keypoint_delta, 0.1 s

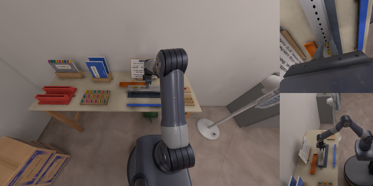R 69 622 569, 0 100 0, -1 0 -100, 24. Base. Head 0 52. Camera 723, 0 79 62, 100 0 0

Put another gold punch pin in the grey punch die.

R534492491500500505500500496 B500500500 E499500
